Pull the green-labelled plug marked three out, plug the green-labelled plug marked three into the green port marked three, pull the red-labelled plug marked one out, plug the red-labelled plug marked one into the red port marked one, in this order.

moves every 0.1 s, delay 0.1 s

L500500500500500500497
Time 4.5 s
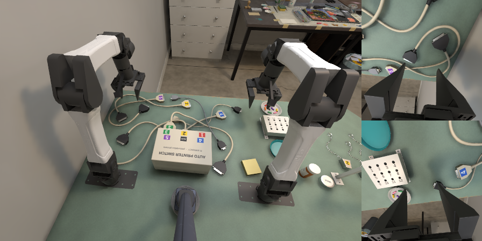C554 R587633362499600497401500510075 L439633376500600498400500510075

L506500496
L516500490499500500500
L529499481498500500500
L542497473497500501500
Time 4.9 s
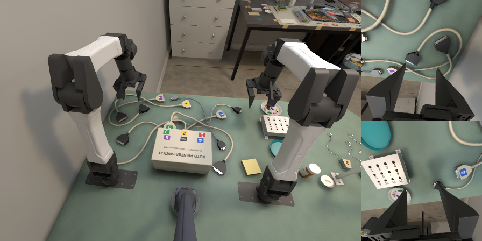C554 R587633362499600497401500510075 L443633374500600496400501510072

L548497467497500501500
L548498465497500500500
L548498462496499500500
L548498463495499501500
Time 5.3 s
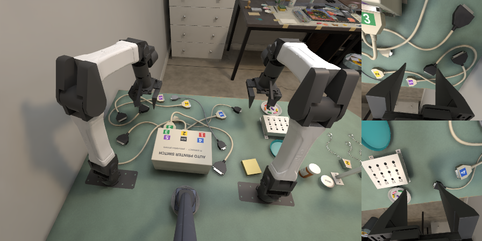C554 R587633362499600497401500510075 L462633362500600492401501510072

L549498464496500501500
L548498464496500501500
L541499470496500501500
L531500477
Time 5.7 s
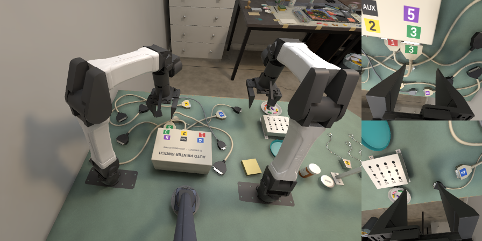C554 R587633362499600497401500510075 L480632348499599487401500510072

L521500485498500500500
L509499493498499500500
hold
hold
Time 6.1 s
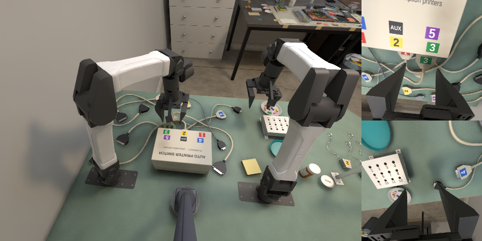C554 R587633362499600497401500510075 L487632343499599485401500510072

hold
L495507498496496502494
L491514497492493504500
L491519495491494504500
L495522496492497503500
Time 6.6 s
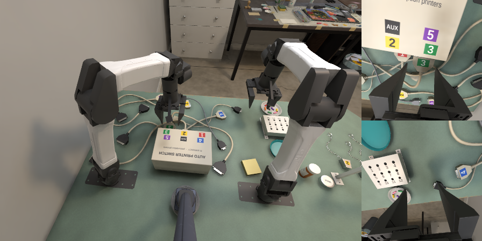C554 R587633362499600497401500510075 L485635343497598479400498505066

L498521496493499501500
L500519497494499500500
L500512498
hold
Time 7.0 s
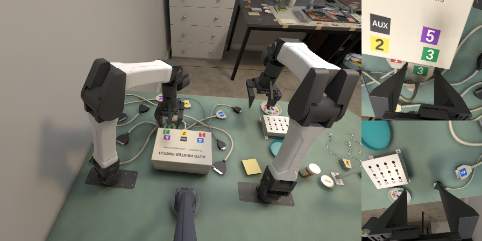C554 R587633362499600497401500510075 L484642341496596471400496503066

hold
hold
L500502500500500500460
L500502500500500500460
L500502501500500500460
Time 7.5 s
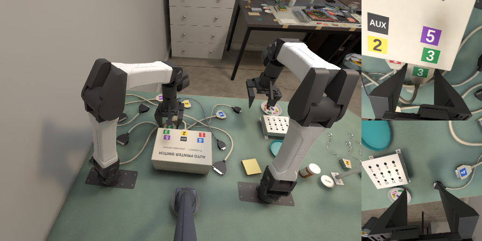C554 R587633362499600497401500510075 L485643341496596471400497503056

L498501501499500501490
L497501502500500501490
L498501501500501501490
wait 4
L504501526511495498500
L510499547521490495500
L511498550522488494500
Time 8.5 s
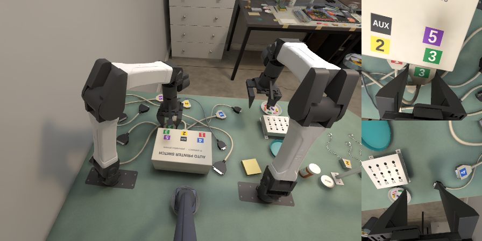C554 R587633362499600497401500510075 L485643341497596471400497502053

L510498550
L506499549523500494500
L502500549524511495500
L500500549525514495500
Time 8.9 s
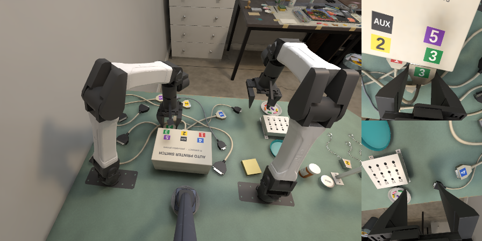C554 R587633362499600497401500510075 L485643342497596472400497501053

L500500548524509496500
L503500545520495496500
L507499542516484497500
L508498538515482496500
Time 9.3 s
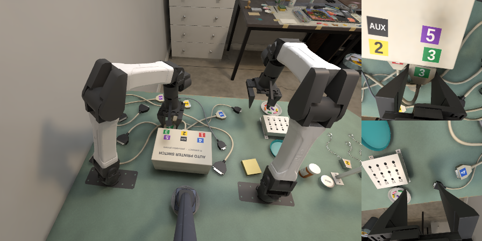C554 R587633362499600497401500510075 L486643342497597474400498507053

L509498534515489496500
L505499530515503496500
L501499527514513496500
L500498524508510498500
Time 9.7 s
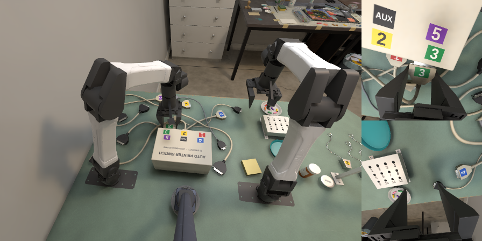C554 R587633362499600497401500510075 L485643343498596472400497497053

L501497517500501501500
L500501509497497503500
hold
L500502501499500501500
